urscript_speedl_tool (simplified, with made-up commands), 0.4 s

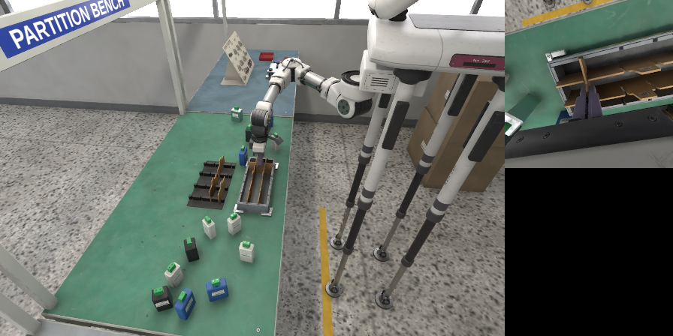R 16 783 969, 0 100 0, -15 0 -99, 2. Base. Camera 852, -2 64 76, 100 2 0

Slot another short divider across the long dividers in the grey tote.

speedl(in_tool([0.000, 0.000, 0.000, 0.00, 0.00, 0.00]), a=5)
rq_move(199)
set_base([0.000, 0.000, 0.000])
